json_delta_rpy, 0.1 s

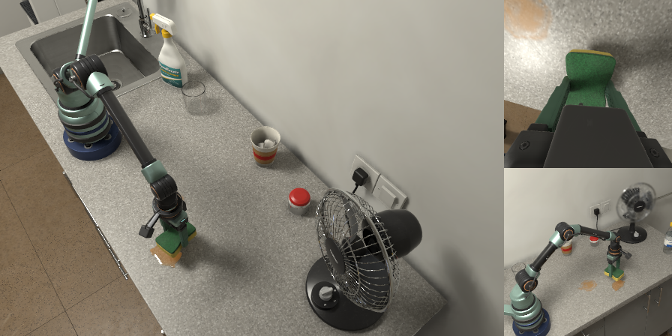R 369 -343 67, -2 2 -100, 87 -49 -3, 52. Camera 633 -862 1081, -7 60 -79, 99 14 1

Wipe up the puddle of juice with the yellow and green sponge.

{"arm": {"position": {"x": 3.7, "y": -11.1, "z": -6.3}, "rotation": {"roll": 0.1, "pitch": -0.5, "yaw": -0.4}, "grip": 0.63}}
